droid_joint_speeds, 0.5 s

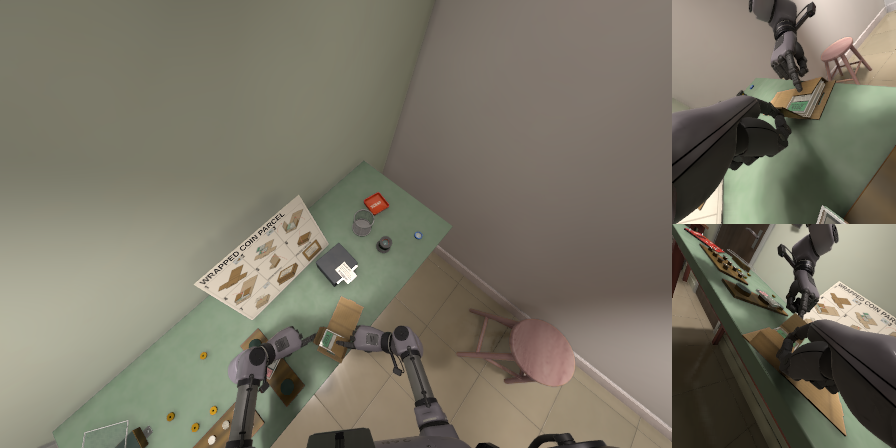R joints -27 -2 86 64 -64 -111, 157 -68 869, 8 35 -93, 21 91 36, 0, tips 33 78 94, 26 110 122, 5 40 64, -11 38 58, -27 36 55. L joints -33 1 101 53 -58 -96, 179 138 897, 12 -14 -98, -34 93 -17, 0, tips 33 -78 95, 27 -111 121, 5 -40 64, -11 -37 59, -27 -36 55. Torso joints 744. Base. Camera 219 -6 1834, 40 -4 -91, -9 -100 0

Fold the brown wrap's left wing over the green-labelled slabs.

[0.00, 0.00, 0.00, 0.00, 0.00, 0.00, 1.00, 0.000, 0.000, 0.000, 0.000, 0.000, 0.000, 0.000, 0.000, 0.000, 0.000, 0.000, 0.000, 0.000, 0.000, 0.000, -0.21, -0.25, 0.04, -0.29, 0.33, -0.12, 1.00, 0.000, 0.000, 0.000, 0.000, 0.000, 0.000, 0.000, 0.000, 0.000, 0.000, 0.000, 0.000, 0.000, 0.000, 0.000, 0.000, 0.000, 0.000, 0.000]
